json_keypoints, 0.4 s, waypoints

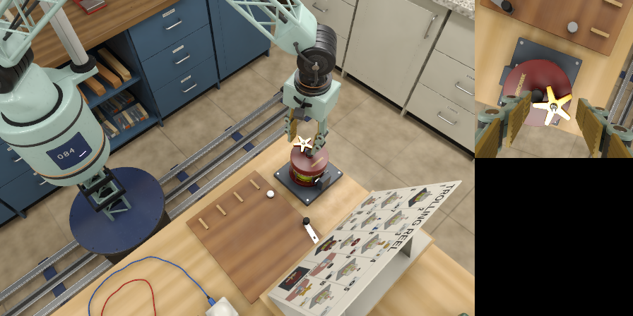R 709 551 167, 0 0 -100, -98 -21 0, 69. Camera 1101 30 1056, -45 31 -83, 65 75 -7
{"arm": {"points": [709.3, 550.9, 287.0, 752.4, 560.0, 166.8, 665.2, 541.7, 167.1]}}

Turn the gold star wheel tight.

{"arm": {"points": [709.1, 551.1, 287.6, 737.5, 585.0, 167.4, 680.2, 516.7, 167.7]}}
